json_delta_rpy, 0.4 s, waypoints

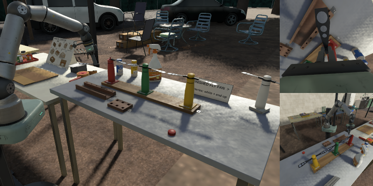R 398 452 168, 24 3 -97, -17 99 -1, 11. Base. Camera 684 -920 566, 1 91 -41, 100 -1 0

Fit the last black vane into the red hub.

{"arm": {"position": {"x": 29.4, "y": 25.6, "z": 50.6}, "rotation": {"roll": -0.8, "pitch": -1.6, "yaw": -24.9}, "grip": 0.06}, "base": {"forward": -0.1, "left": 0.1, "turn_left": 0.0}}
